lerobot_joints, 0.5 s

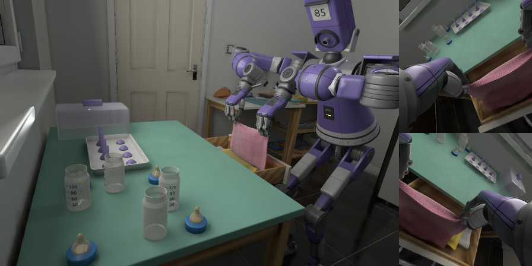R joints 138 55 -114 130 -119 69 -98, 460 -158 888, -14 0 -99, 99 1 -14, 0, tips 18 47 122, 26 57 126, 4 54 124, -13 51 121. L joints 117 33 -89 123 57 -91 90, 460 35 888, -14 0 -99, -99 -1 14, 0, tips 16 -43 122, 20 -58 125, 4 -58 125, -12 -53 122. Torso joints 355. Base. Camera 1110 678 1142, -46 -83 -30, -88 47 7
{"right_j1.pos": 138.4, "right_j2.pos": 55.0, "right_j3.pos": -114.0, "right_j4.pos": 130.2, "right_j5.pos": -118.7, "right_j6.pos": 69.5, "right_j7.pos": -98.3, "right_grip.pos": 0, "right_thumb_x.pos": 18.5, "right_thumb_y.pos": 46.6, "right_thumb_z.pos": 121.8, "right_index_x.pos": 26.2, "right_index_y.pos": 57.3, "right_index_z.pos": 126.0, "right_middle_x.pos": 4.2, "right_middle_y.pos": 53.7, "right_middle_z.pos": 124.0, "right_ring_x.pos": -12.6, "right_ring_y.pos": 50.6, "right_ring_z.pos": 121.3, "left_j1.pos": 116.8, "left_j2.pos": 33.0, "left_j3.pos": -89.3, "left_j4.pos": 123.1, "left_j5.pos": 56.9, "left_j6.pos": -90.7, "left_j7.pos": 90.2, "left_grip.pos": 0, "left_thumb_x.pos": 16.0, "left_thumb_y.pos": -43.2, "left_thumb_z.pos": 122.1, "left_index_x.pos": 19.9, "left_index_y.pos": -58.4, "left_index_z.pos": 125.1, "left_middle_x.pos": 3.7, "left_middle_y.pos": -57.6, "left_middle_z.pos": 124.6, "left_ring_x.pos": -12.4, "left_ring_y.pos": -53.2, "left_ring_z.pos": 121.6, "t1.pos": 354.8, "forward.pos": 0.0, "left.pos": 0.0, "turn_left.pos": 0.0}

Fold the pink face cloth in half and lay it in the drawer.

{"right_j1.pos": 133.6, "right_j2.pos": 53.3, "right_j3.pos": -115.1, "right_j4.pos": 126.3, "right_j5.pos": -128.2, "right_j6.pos": 66.1, "right_j7.pos": -96.0, "right_grip.pos": 0, "right_thumb_x.pos": 19.2, "right_thumb_y.pos": 68.9, "right_thumb_z.pos": 109.9, "right_index_x.pos": 20.0, "right_index_y.pos": 38.4, "right_index_z.pos": 117.5, "right_middle_x.pos": 4.8, "right_middle_y.pos": 47.6, "right_middle_z.pos": 120.9, "right_ring_x.pos": -12.6, "right_ring_y.pos": 50.5, "right_ring_z.pos": 121.3, "left_j1.pos": 115.0, "left_j2.pos": 32.4, "left_j3.pos": -93.0, "left_j4.pos": 119.4, "left_j5.pos": 48.8, "left_j6.pos": -86.3, "left_j7.pos": 89.7, "left_grip.pos": 0, "left_thumb_x.pos": 18.4, "left_thumb_y.pos": -65.7, "left_thumb_z.pos": 110.6, "left_index_x.pos": 19.7, "left_index_y.pos": -41.5, "left_index_z.pos": 117.8, "left_middle_x.pos": 4.2, "left_middle_y.pos": -50.0, "left_middle_z.pos": 120.9, "left_ring_x.pos": -12.4, "left_ring_y.pos": -53.2, "left_ring_z.pos": 121.6, "t1.pos": 353.9, "forward.pos": 0.1, "left.pos": -0.2, "turn_left.pos": 0.0}
